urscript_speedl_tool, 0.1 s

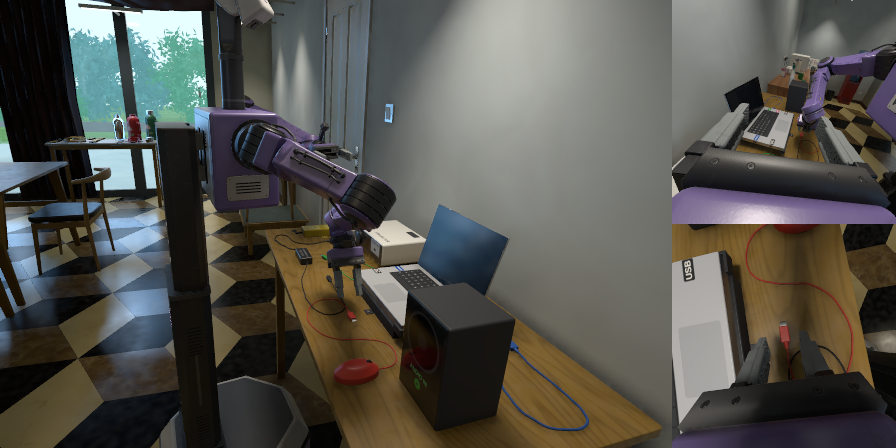R 55 514 954, 15 87 -48, -96 0 -29, 42. L 9 207 1360, 48 8 -87, -88 3 -48, 94. Base. Camera 585, 1 31 95, 100 -3 0

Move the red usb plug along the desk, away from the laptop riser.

speedl(in_tool([-0.010, -0.001, 0.063, 0.00, 0.00, 0.00]), a=5) # right
rq_move(140) # right
speedl(in_tool([0.000, 0.000, 0.000, 0.00, 0.00, 0.00]), a=5) # left
rq_move(0) # left
set_base([0.000, 0.000, 0.00])
